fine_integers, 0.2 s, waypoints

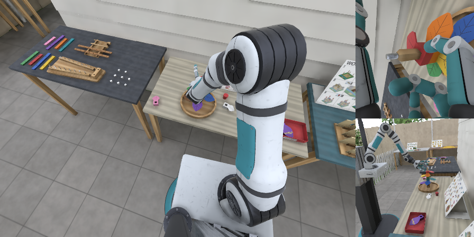R 632 199 982, 83 -7 -56, -40 63 -67, 93, tips 0 -107 139, 35 -11 146, -12 -17 93, -22 30 147, -97 -32 140. Camera 6 203 1649, 47 11 -88, 23 -97 0
63221,19909,98150,-9146,20280,-5804,9323,0,-10657,13858,3502,-1122,14643,-1195,-1682,9278,-2153,2964,14687,-9748,-3152,14024

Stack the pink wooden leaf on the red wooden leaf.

59898,22294,99094,-9280,20213,-5732,9362,0,-10627,13883,3535,-1178,14671,-1186,-1675,9280,-2138,2961,14692,-9742,-3152,14030
